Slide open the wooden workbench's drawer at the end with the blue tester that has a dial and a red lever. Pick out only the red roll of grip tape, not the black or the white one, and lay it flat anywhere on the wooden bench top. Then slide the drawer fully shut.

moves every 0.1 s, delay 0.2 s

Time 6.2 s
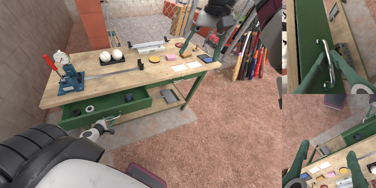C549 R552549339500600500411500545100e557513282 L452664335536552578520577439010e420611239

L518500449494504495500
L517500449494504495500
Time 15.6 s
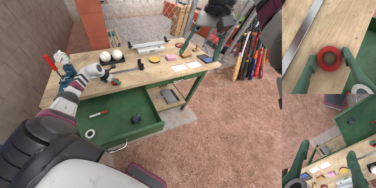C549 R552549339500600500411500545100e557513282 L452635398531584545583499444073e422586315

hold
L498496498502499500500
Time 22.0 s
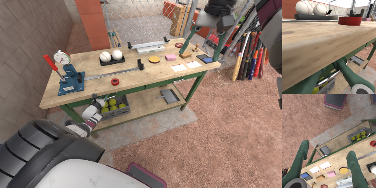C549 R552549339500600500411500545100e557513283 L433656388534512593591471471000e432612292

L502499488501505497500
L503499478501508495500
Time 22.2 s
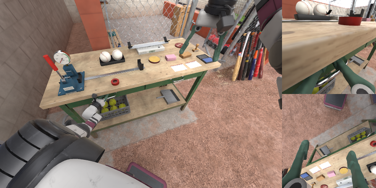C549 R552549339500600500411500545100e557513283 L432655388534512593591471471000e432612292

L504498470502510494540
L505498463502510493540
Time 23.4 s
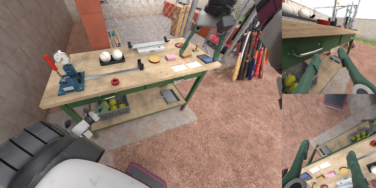C549 R552549339500600500411500545100e557513282 L437655358557501582575459448052e423615271

hold
hold
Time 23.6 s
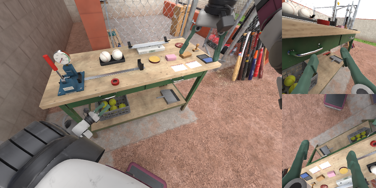C549 R552549339500600500411500545100e557513282 L437656358557501582575459448060e424615271

L500500500
hold
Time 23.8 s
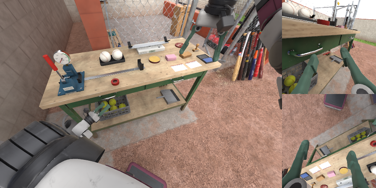C549 R552549339500600500411500545100e557513282 L437655358557501582575459448060e424615271

hold
hold
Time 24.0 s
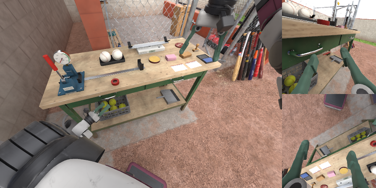C549 R552549339500600500411500545100e557513282 L437655358557501582575459448060e424615272

hold
hold
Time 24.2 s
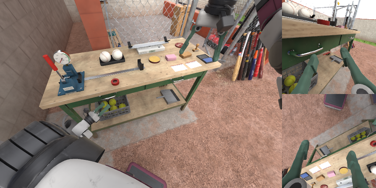C549 R552549339500600500411500545100e557513282 L437656358557501582575459448060e424615272

done
